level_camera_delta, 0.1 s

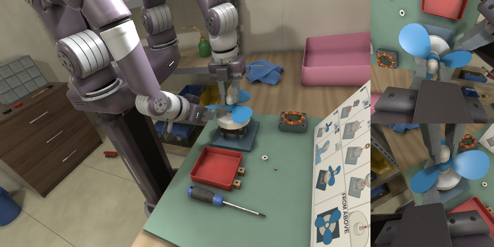R -7 365 535, 58 64 50, 65 0 -76, 0. L 66 326 553, 0 100 0, -89 0 45, 27. Base. Camera 497, -14 57 81, 97 24 0

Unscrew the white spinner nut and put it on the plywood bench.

R500500500500500500501 L500500500500439500473 B500500500
